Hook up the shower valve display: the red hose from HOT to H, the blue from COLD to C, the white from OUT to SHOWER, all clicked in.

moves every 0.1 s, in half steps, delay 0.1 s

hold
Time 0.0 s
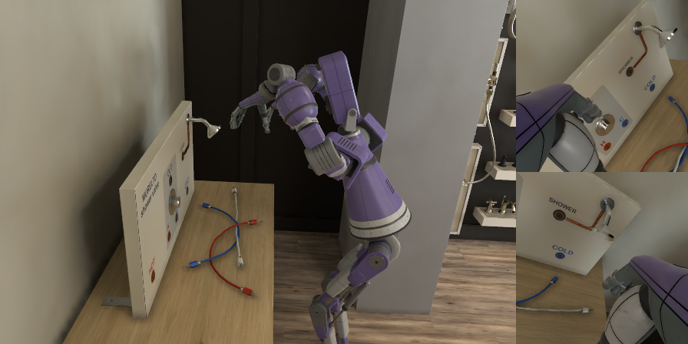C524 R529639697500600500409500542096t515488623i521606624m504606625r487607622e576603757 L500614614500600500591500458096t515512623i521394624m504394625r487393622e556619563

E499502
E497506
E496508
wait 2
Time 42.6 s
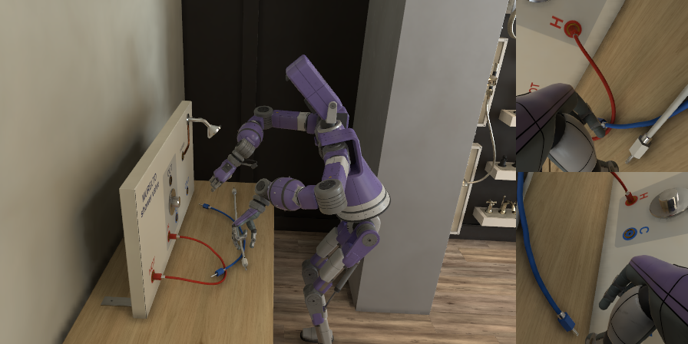C524 R462716699457583534451510413020t515522624i515572625m507544574r490540566e514656774 L497726596515586451599490513020t515477624i515429625m507456574r490460566e567658573

L500568500t500498500i499502500
L500552500t500495500i499504500
L500540500i500504500
L500522500t500496500i500504500
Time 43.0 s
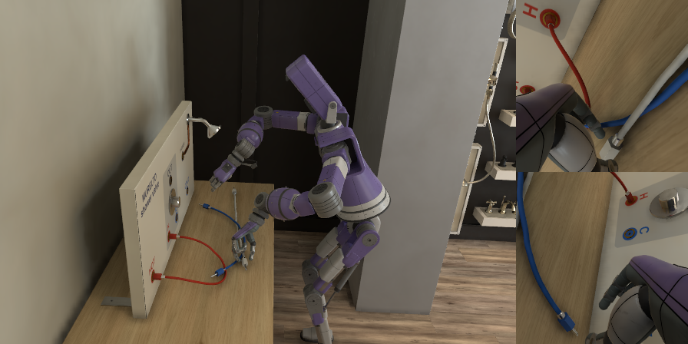C524 R462716699457583534451510413020t515522624i515572625m507544574r490540566e514656774 L497739597515586452599490513016t515475624i515431625m507456574r490460566e563662574

Lt500497500i500504500
Lt500497500i500504500
Lt500497500i500505500
Lt500497500i501505500
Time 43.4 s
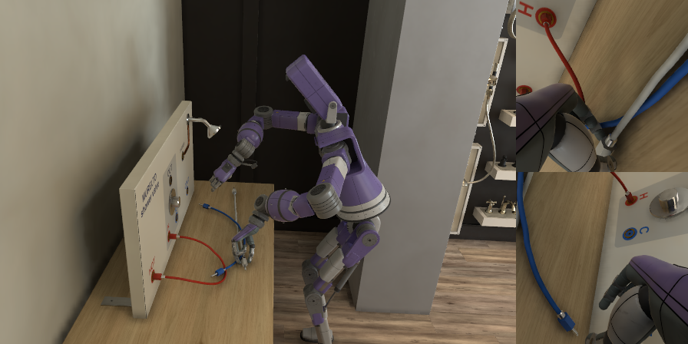C524 R462716699457583534451510413020t515522624i515572625m507544574r490540566e514656774 L497741597515586452599491513010t515471624i515434625m507456574r490460566e563663575

Lt500497500i501505500
Lt501500500i500503499
L502498500t501487496i502515495m500500498r500500498
L502480500500504500500t503474490i505527489m500500497r500500497
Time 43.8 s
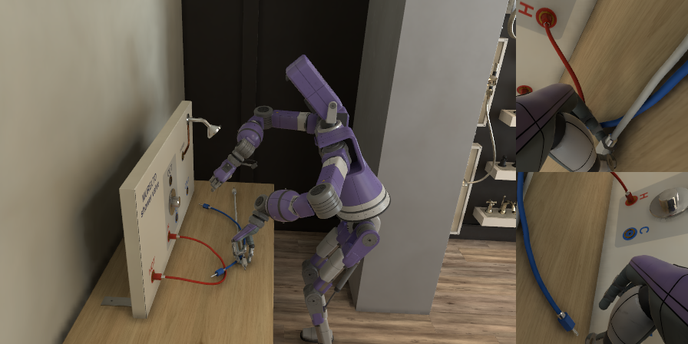C524 R462716699457583534451510413020t515522624i515572625m507544574r490540566e514656774 L497741597515586452599491513009t515470624i515436626m507456574r490460566e563663574

L496458504500508500500t503470487i505528487m500500497
L479454517498514500500t502478492i504520492m500500497r500500497
L459464532496520500500t501486495i502513495m500500497r500500497
L445482540496522500500m500500497
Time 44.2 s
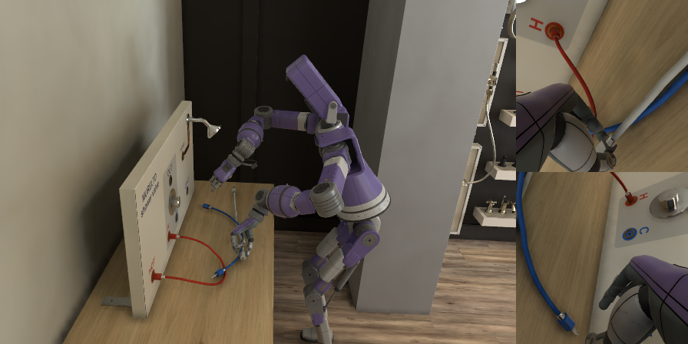C524 R462716699457583534451510413020t515522624i515572625m507544574r490540566e514656774 L496735598512586451599491508005t516468624i517439625m507456571r490460563e564661574

L444500542496522500500m500500497r500500497e449508518
L453522536496522500500i502513496m500500497
L463536527494520500500t501485495m500500497r500499497
L481542515496514500500t501483495i502515495m500500497
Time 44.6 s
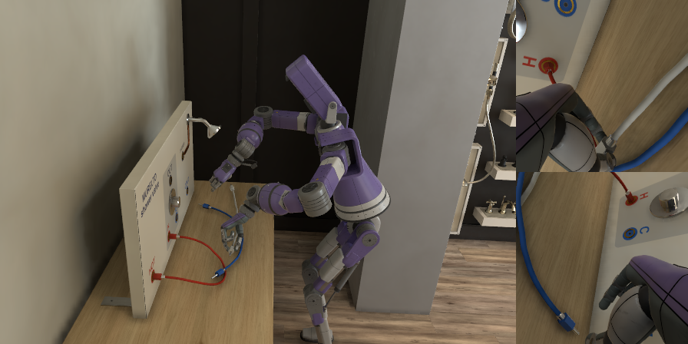C524 R462716699457583534451510413020t515522624i515572625m507544574r490540566e514656774 L484735606503584446599490491006t515468624i516439625m507456567r490460559e555663577

L492534506t501489497i501510497
L500520502t500496499i500504499m500500501r500501501
Lt500501500i500499500
Lt500501500
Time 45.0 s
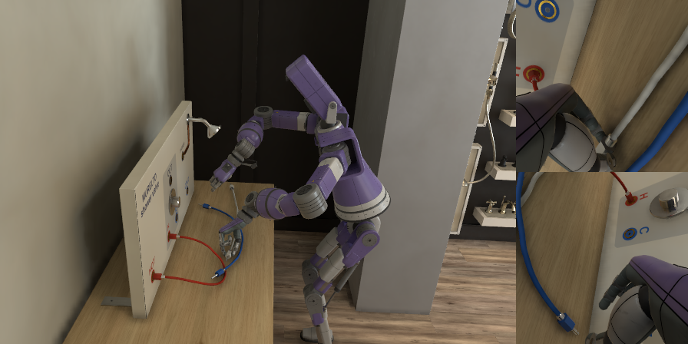C524 R462716699457583534451510413020t515522624i515572625m507544574r490540566e514656774 L482741608501584445599490486007t515469624i515438625m507456565r490459558e551666579

L500500500t500502500i500498500
Lt500502500i500498500
Lt500506500i500494500m500500502r500500501
Li500494500r500500504
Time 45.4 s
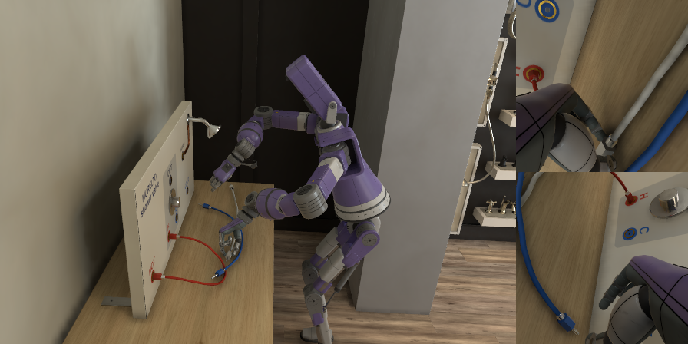C524 R462716699457583534451510413020t515522624i515572625m507544574r490540566e514656774 L482741608500584445599491486010t515471624i515436625m507456566r490460559e552666579

Lt500505500r500500505
Li500496500m499500505r500500505
L500496500m499500506r500500504
R496502500 L500474500
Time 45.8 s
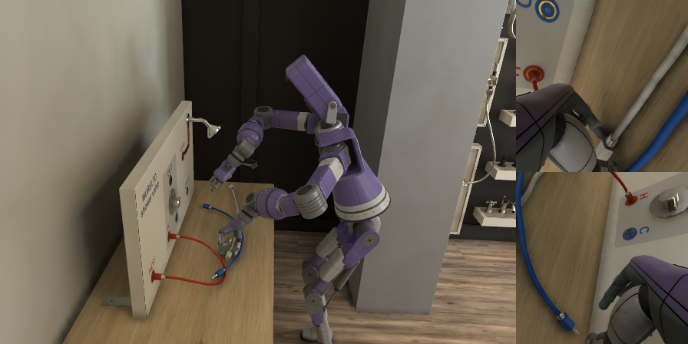C524 R462716699457583534451510413020t515522624i515572625m507544574r490540566e514656774 L482741608500584445599491486019t515477624i515430625m506456571r490460564e552666579

R494504500 L500450498500502500500m500500502
R490508500 L500432492502514500500i499501500m500500501
R484510501 L499428484502528500500
R480512501 L497438466502536500500
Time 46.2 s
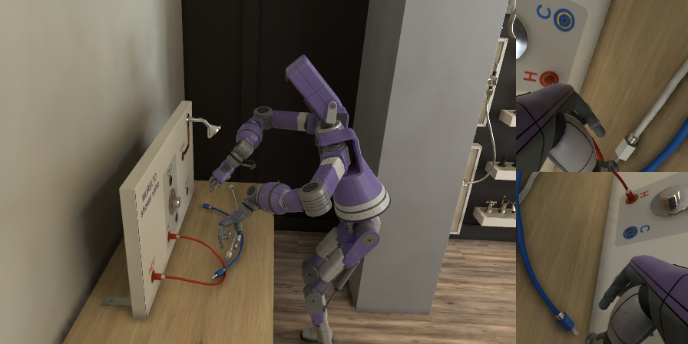C524 R460717699457583534451510413020t515522624i515572625m507544574r490540566e514657773 L482730607497584446598491480020t515477624i515428625m506457574r490460566e555663577

R478514501 L494452448502536500500i500501500
R476516503 L492468434500538500500
R476514503500502500500 L489480428498538502500
R478512501 L489490428496538502500
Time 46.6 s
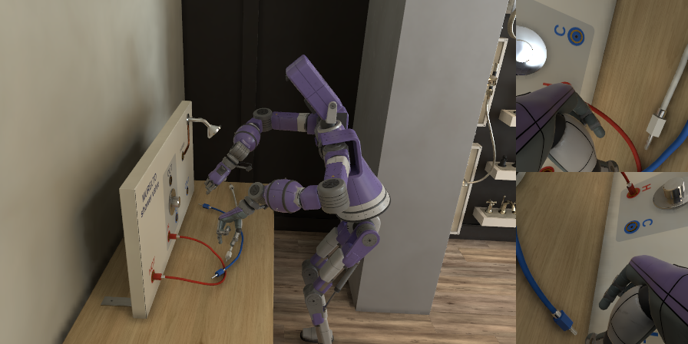C524 R456720699457583534451510414020t515522624i515572625m507544574r490540566e514658772 L480721596483584449589491455019t515477624i515429625m506457574r490460566e569657572

R480512501 L489496428496536502500
R486510501 L489498432496530502500
R492506500 L490500442496524502500
R496502500 L495500466496514502500
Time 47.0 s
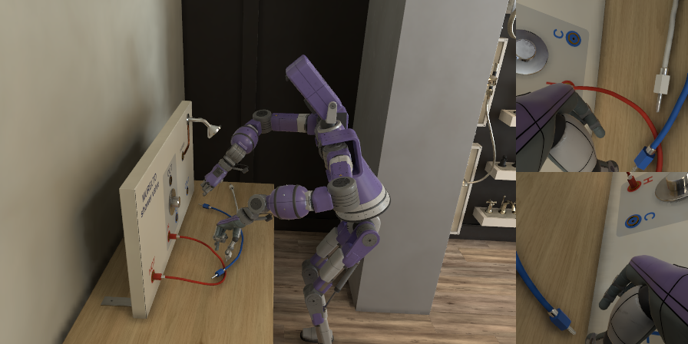C524 R452722700457584534450510414020t515522624i515572625m507544574r490540566e513660770 L477720582470583452576491436019t515477624i515429625m506457574r490460566e577655571

hold
hold
hold
R500528502500496500500 L498532500496494494500
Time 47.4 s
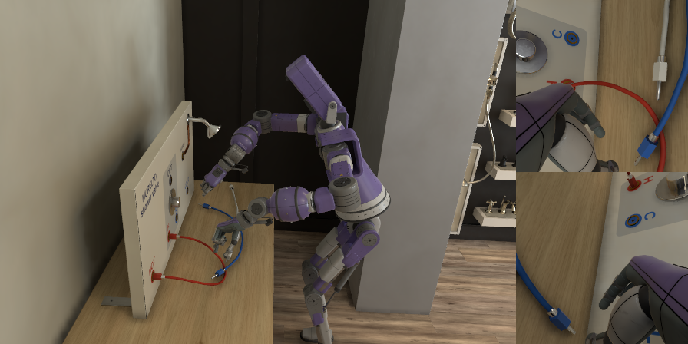C524 R452723700457584534450510414020t515522624i515572625m507544574r490540566e513660770 L477720579467582452574491433019t515477624i515429625m506457574r490460566e578655571

R500556502500492502500e504528500 L496562498492488488500
R498576502500490500500e504538498 L494580498489486484500
R498572500500490500500t500502500i500498500e504536496 L496576500487486486500t500498500i500502500
R500560502t500505500i500496500e504534494 L500562500492490492500t500496500i500504500
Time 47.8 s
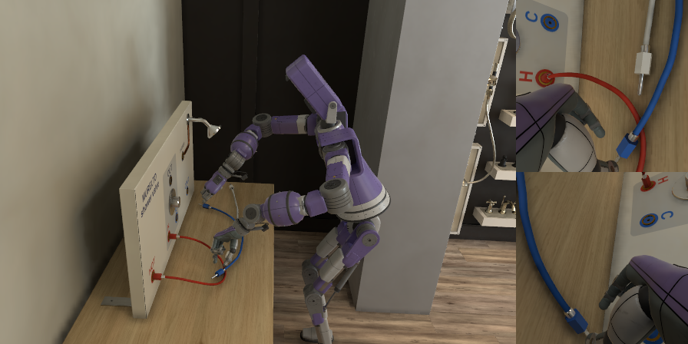C524 R451734700455583532455510411020t515522624i515572625m507544574r490540566e514665770 L476732578477581446577481439019t515477624i515429625m506457574r490460566e572657572

R502542502e504526496 L500544500
R502522500t500504500i500496500e504514496 L500524500t500497500i500504500
R500510500t500504500i500496500e502506498 Lt500497500i500504500
Rt500504500i500496500e500502500 L500500500i500504500
